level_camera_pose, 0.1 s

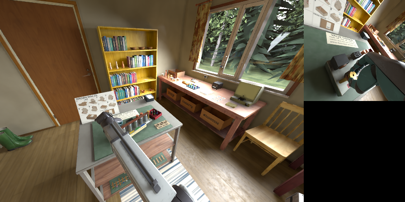R -294 630 617, -1 100 0, 30 0 95, 17, tips 14 32 121, 23 63 123, 6 66 123, -8 29 64, -17 30 56. Base. Camera 797, 0 51 86, 100 0 0
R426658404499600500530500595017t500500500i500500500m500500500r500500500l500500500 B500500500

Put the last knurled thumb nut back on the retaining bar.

R426658404500600500556500583003t500503499i500497499m500497499r499500499l501500501
